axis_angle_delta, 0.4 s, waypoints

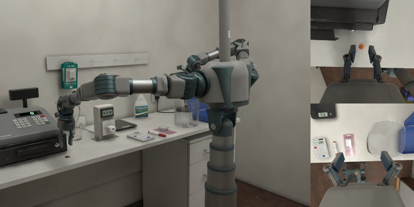R 479 -181 254, 50 0 -87, 0 -100 0, 96. L 513 591 71, 21 -1 -98, 0 -100 1, 36. Base. Camera -934 1210 561, 75 -63 -19, -64 -77 -1

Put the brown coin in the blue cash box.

right position: -0.1 0.0 0.0
left position: -0.1 0.1 -5.8; rotation: 0.23 -0.97 0.05 0.9
base: 0.0 0.0 0.0
